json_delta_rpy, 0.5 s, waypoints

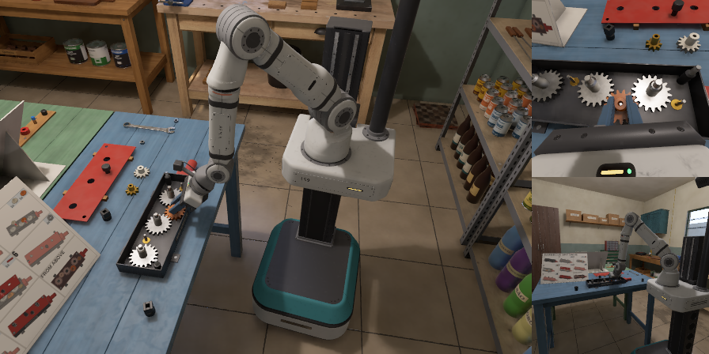R 362 -408 36, 18 -65 -73, -96 -27 1, 19. Base. Camera 1042 67 898, -70 -19 -68, -27 96 1

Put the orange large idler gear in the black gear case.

{"arm": {"position": {"x": 0.1, "y": 0.0, "z": 2.2}, "rotation": {"roll": 0.1, "pitch": 0.0, "yaw": 0.0}, "grip": 0.27}, "base": {"forward": 0.2, "left": 0.0, "turn_left": 0.0}}
